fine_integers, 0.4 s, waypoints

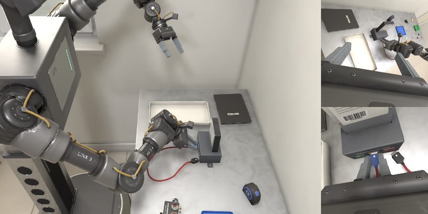R 611 -4 40, 66 0 -75, 0 -100 0, 21. L 530 302 320, 49 -61 -62, -53 -78 35, 110. Camera 471 -785 1039, -1 72 -70, 100 0 -1
61089,-412,4046,29390,73,11019,2086,53005,30183,32025,23674,-5236,9068,11000

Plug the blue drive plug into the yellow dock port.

61857,-403,4108,29327,22,11210,58,53200,30173,31937,23680,-5229,9045,11000
